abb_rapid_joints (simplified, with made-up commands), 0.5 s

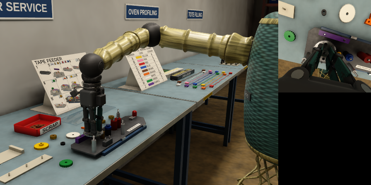R joints 98 29 76 99 96 80 -84, 745 -22 86, 0 0 -100, -46 -89 1, 19. Torso joints 617. Base. Camera 550 985 488, 3 -97 -25, -100 -3 2
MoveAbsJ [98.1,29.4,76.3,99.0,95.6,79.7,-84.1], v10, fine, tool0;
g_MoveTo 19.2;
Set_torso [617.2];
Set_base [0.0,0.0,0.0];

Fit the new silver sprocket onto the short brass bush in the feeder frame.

MoveAbsJ [97.5,29.4,75.7,99.0,94.9,78.9,-84.0], v30, fine, tool0;
g_MoveTo 9.6;
